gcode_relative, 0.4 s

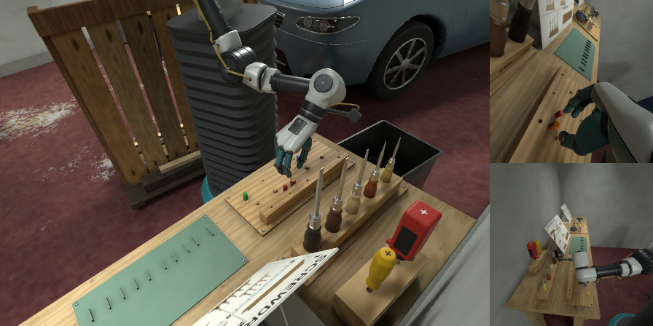R 446 -414 63, -3 -6 -100, -39 -92 7, 30, tips 15 24 124, 24 69 125, 7 69 126, -10 40 66, -21 39 60. Base. Camera 654 -923 598, -43 60 -68, 85 51 -9

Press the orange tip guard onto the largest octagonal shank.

G91 G1 X1.4 Y-2.2 Z-21.1 A0.0 B0.0 C0.0 S17.4
M100 (thumb) 0.0 6.4 -0.5
M100 (index) 0.2 -7.8 -0.4
M100 (middle) 0.0 -8.5 -0.5
